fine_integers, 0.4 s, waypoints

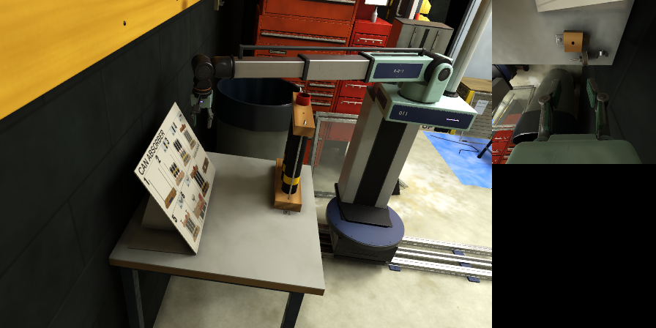R 380 -876 146, -14 -2 -99, 8 -100 1, 46. Camera 1521 -625 731, -84 -5 -54, -12 99 9
37995,-87595,14565,31177,1168,-2189,4568

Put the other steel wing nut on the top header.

37939,-95891,7033,30960,2936,-2748,4576
